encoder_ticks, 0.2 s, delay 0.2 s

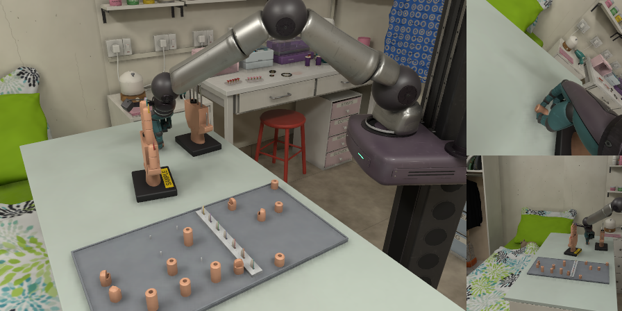R joints -7 59 -22 66 -22 43 77, 701 -147 20, -4 -1 -100, 42 -91 0, 4, tips 15 33 124, 16 60 125, 6 44 70, -10 40 62, -21 40 56. Torso joints 617. Base. Camera 503 921 528, -3 -89 -46, -100 3 0
1970,2723,1802,2798,1796,2535,2927,4,15,33,124,16,60,125,6,44,70,-10,40,62,-21,40,56,617,0,0,2048

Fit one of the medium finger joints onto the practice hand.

1951,2604,1808,2868,1785,2549,2862,0,16,47,119,18,46,120,6,44,65,-10,41,57,-21,40,53,617,0,0,2048
